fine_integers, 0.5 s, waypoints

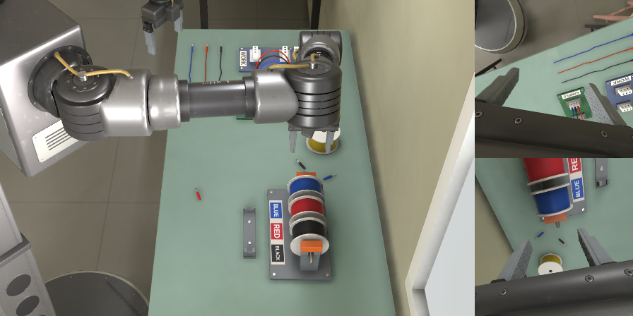R 543 -372 194, 1 -1 -100, -72 70 -1, 70. L 522 123 241, 0 0 -100, 98 21 0, 100. Base. Camera -338 -1051 1358, 47 49 -74, 72 -69 0
54345,-37235,19396,-12229,28884,-123,7006,52226,12272,24106,19722,24430,-61,10048,0,0,0

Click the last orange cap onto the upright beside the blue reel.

done
